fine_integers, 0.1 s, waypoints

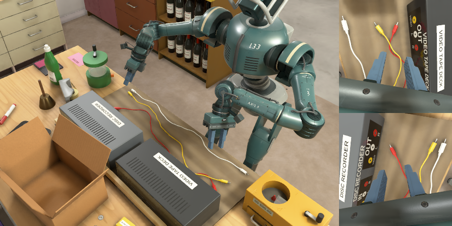R 489 -332 157, 39 -18 -90, -85 -46 -27, 34. L 498 206 163, 37 21 -90, 89 -35 28, 34. Base. Camera 1202 750 1133, -49 -55 -68, -74 68 -2
48856,-33246,15726,-25557,16002,-6698,3432,49816,20560,16256,24605,17596,6773,3421,0,0,0

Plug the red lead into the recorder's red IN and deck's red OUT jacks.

49111,-33248,15430,-25761,15788,-6623,2431,50027,20657,15959,24635,17531,6788,2421,43,52,4
